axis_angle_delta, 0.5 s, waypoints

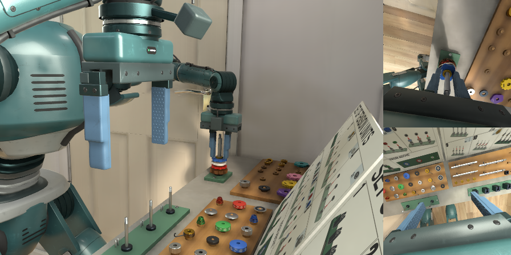R 379 -174 235, 0 0 -100, 0 -100 0, 110. L 291 394 74, -1 0 -100, 100 0 -1, 29. Base. Camera 589 -485 326, -40 90 -19, 91 41 2

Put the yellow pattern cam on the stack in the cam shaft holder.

left position: 0.2 0.0 7.6; rotation: 0.01 -0.93 -0.37 0.2; gripper: 5.6
base: 0.0 0.0 0.0
